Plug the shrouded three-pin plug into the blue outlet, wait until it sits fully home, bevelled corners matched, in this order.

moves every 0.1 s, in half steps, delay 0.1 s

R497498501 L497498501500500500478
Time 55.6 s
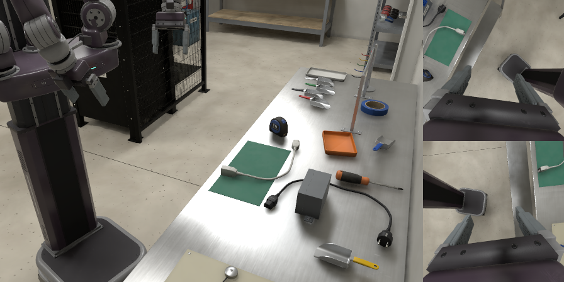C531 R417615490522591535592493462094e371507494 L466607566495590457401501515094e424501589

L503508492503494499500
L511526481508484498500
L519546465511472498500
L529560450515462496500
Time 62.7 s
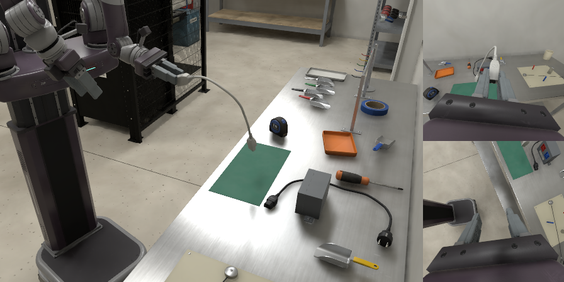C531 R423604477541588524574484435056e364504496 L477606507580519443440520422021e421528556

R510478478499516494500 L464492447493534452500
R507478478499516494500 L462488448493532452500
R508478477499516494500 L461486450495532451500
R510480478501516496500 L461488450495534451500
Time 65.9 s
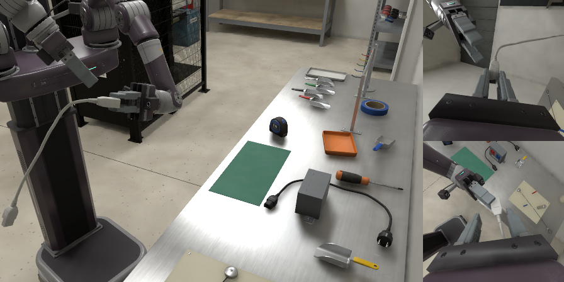C531 R431589458558582502538475411056e359501498 L440602459451464421485593466021e443569539

B507512505
B511520508
B515528511
B519536514
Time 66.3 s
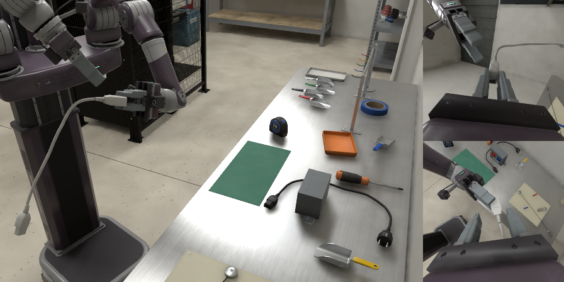C531 R437589461558581503539475411056e365501500 L446601462452464420486593466021e448569542

B522542516
B525547518
B528553521
B529555522
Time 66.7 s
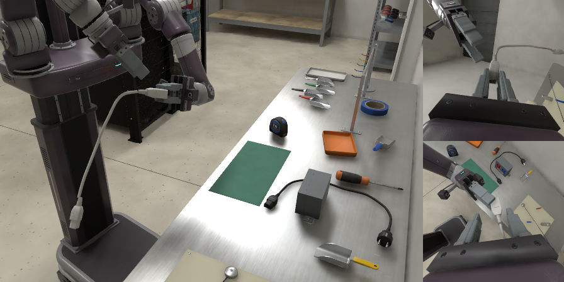C531 R462589472558582506543475413056e387501508 L471602474456463418487593465021e469569554

L499498504 B531559523
B532560523
B532559523
R498498503 B531559523
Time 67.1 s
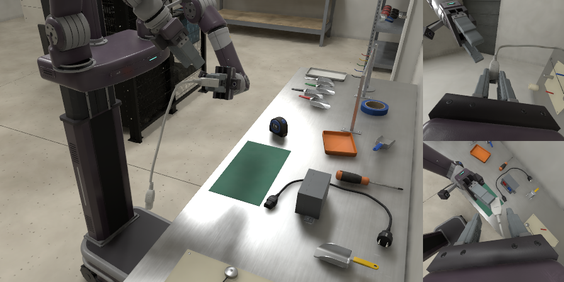C531 R495589490557582509549475417056e418501521 L504602493462463415490593465021e496569573

B530558523
B528553521
B527549519
B523544517
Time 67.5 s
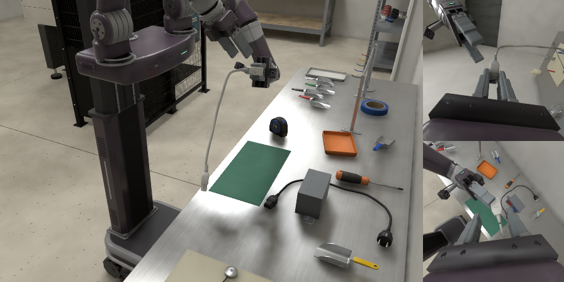C531 R526589511556582513555475420056e447501536 L535602514468463413492593464021e521569592

B520538515
B517531513
B513523510
B508515506
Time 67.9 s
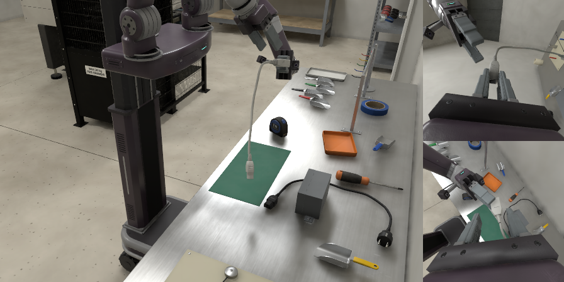C531 R547589526555582516559475423056e466501547 L556602529472463411494593463021e537569607

B504507502
hold
hold
hold
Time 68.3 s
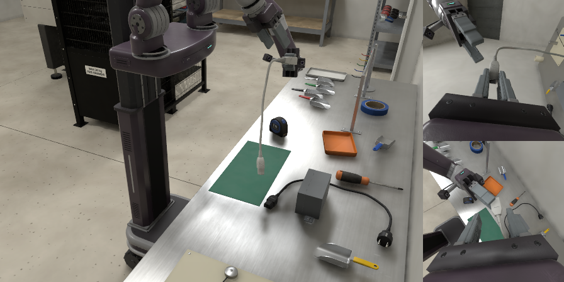C531 R552589530555582516560475424056e470501549 L560602533473463411494593463021e541569610

hold
hold
hold
hold
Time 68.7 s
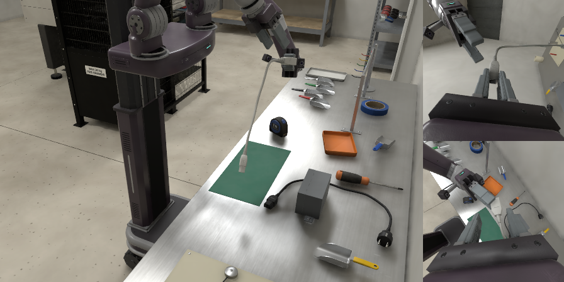C531 R551589529555582517560475424056e471501549 L560602532473463411494593464021e541569610

hold
hold
hold
hold
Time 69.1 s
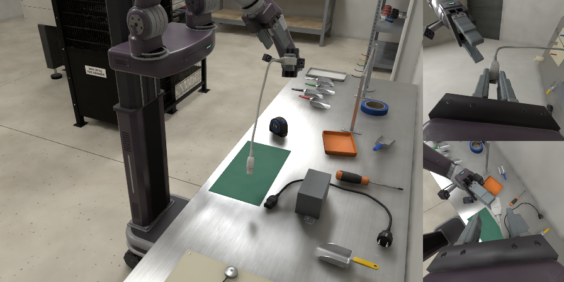C531 R551589529555582517560475424056e470501549 L560602532473463411494593464021e541569610

hold
hold
hold
hold
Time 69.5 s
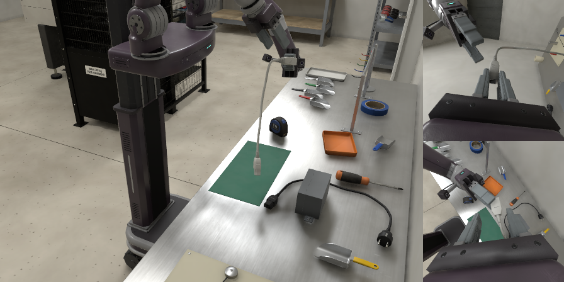C531 R551589529555582517560475424056e471501549 L560602532473463411494593464021e541569610

hold
hold
hold
hold
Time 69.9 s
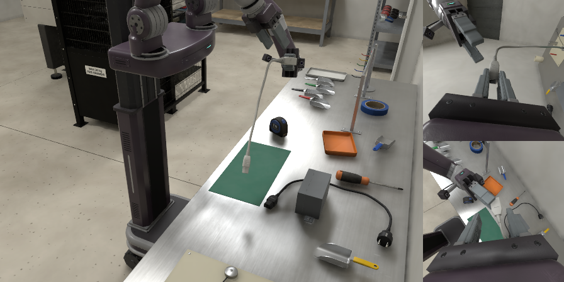C531 R551589529555582517560475424056e471501549 L560602532473463411494593464021e541569610

hold
hold
hold
hold
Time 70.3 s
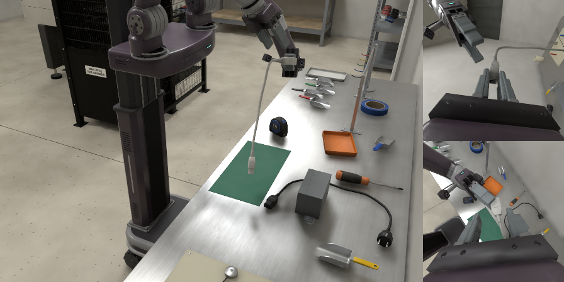C531 R551589529555582517560475424056e471501549 L560602532473463411494593464021e541569610

hold
hold
hold
hold
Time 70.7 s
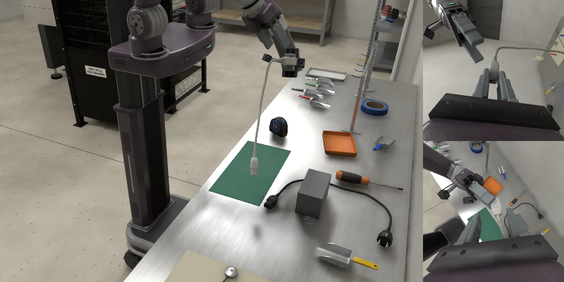C531 R551589529555582517560475424056e471501549 L560602532473463411494593464021e541569610

hold
hold
hold
hold
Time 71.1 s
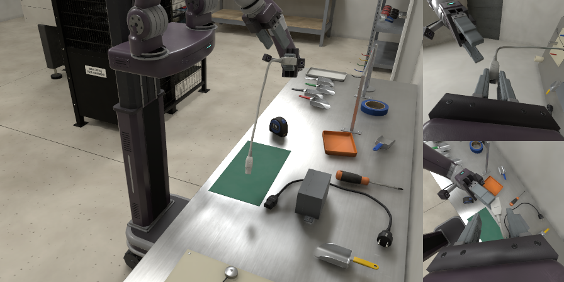C531 R551589529555582517560475424056e471501549 L560602532473463411494593464021e541569610

hold
hold
hold
hold
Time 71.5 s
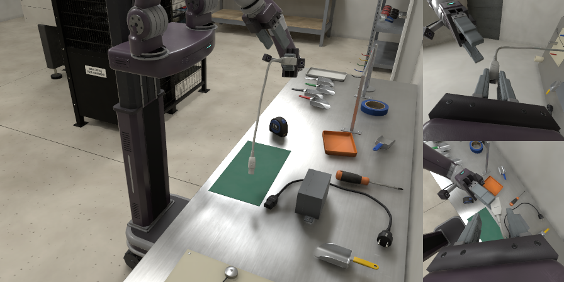C531 R551589529555582517560475424056e471501549 L560602532473463411494593464021e541569610

hold
hold
hold
hold
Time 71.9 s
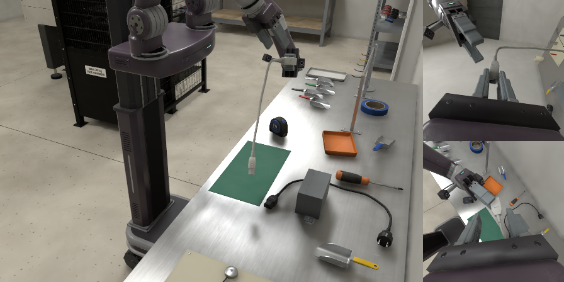C531 R551589529555582517560475424056e471501549 L560602532473463411494593464021e541569610

hold
hold
hold
hold
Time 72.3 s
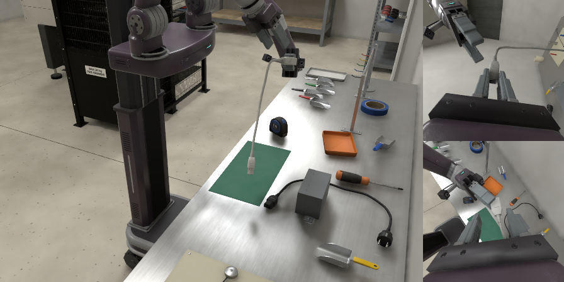C531 R551589529555582517560475424056e471501549 L560602532473463411494593464021e541569610

hold
hold
hold
hold
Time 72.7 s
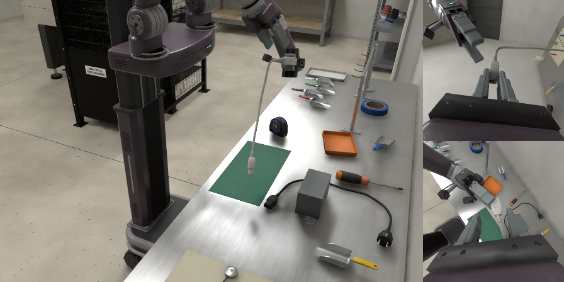C531 R551589529555582517560475424056e471501549 L560602532473463411494593464021e541569610

hold
hold
hold
hold
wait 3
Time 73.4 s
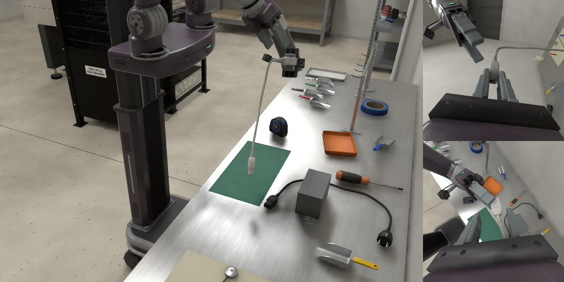C531 R551589529555582517560475424056e471501549 L560602532473463411494593464021e541569610

hold
hold
hold
hold
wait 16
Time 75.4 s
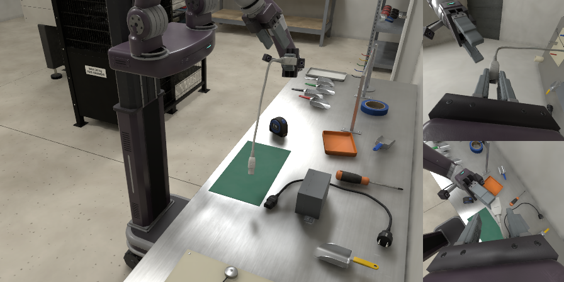C531 R551589529555582517560475424056e471501549 L560602532473463411494593464021e541569610

hold
hold
hold
hold
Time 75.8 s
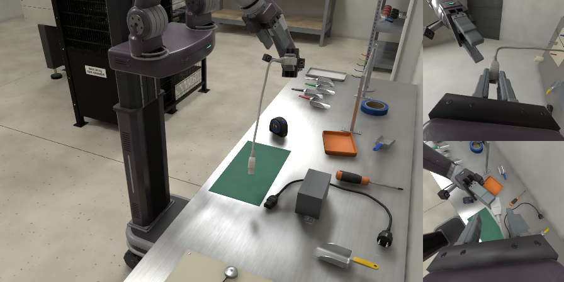C531 R551589529555582517560475424056e471501549 L560602532473463411494593464021e541569610

hold
hold
hold
hold
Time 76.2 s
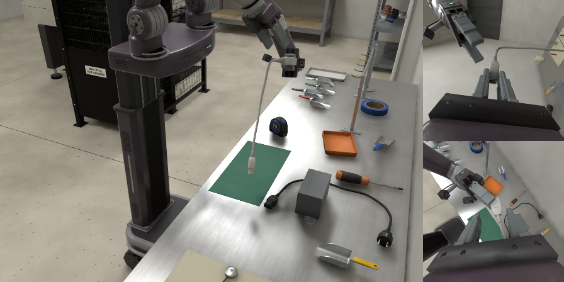C531 R551589529555582517560475424056e471501549 L560602532473463411494593464021e541569610

hold
hold
hold
hold
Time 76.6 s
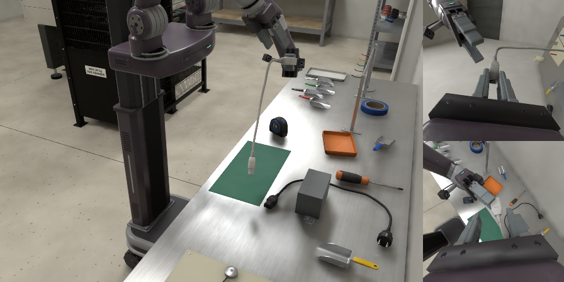C531 R551589529555582517560475424056e471501549 L560602532473463411494593464021e541569610

hold
hold
hold
hold
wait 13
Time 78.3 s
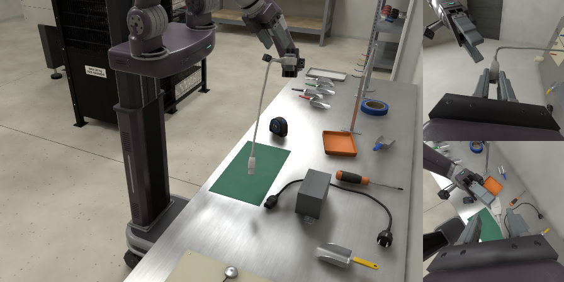C531 R551589529555582517560475424056e471501549 L560602532473463411494593464021e541569610

hold
hold
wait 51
R510516499499498502490
R519534496499496502500
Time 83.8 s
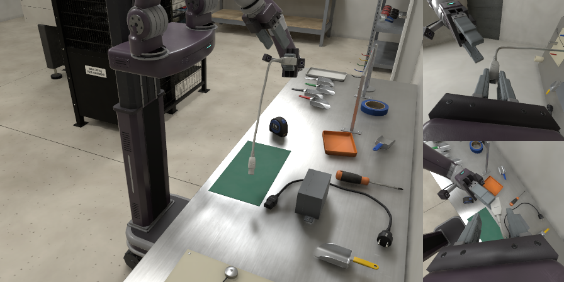C531 R551589529555582517560475424056e471501549 L560602532473463411494593463021e541569610

R525542495499496502500
R524542497
R518534502
R511524505
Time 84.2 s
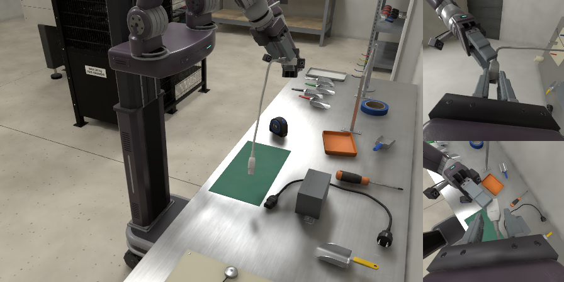C531 R557599528553583518562476425046e479505545 L560602532473463411494593464021e541569610

hold
R498502503
hold
hold
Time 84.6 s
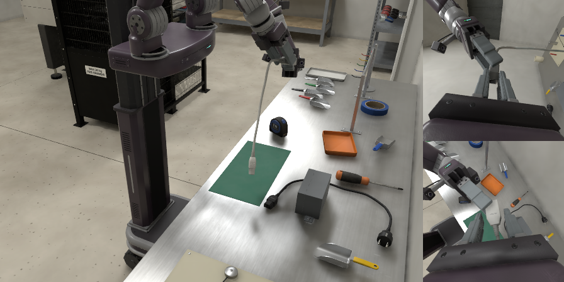C531 R558601529554583517562476425046e482507544 L560602532473463411494593463021e541569610

hold
R499498502500498500460
R499498502500498500460
R498498503500500500471
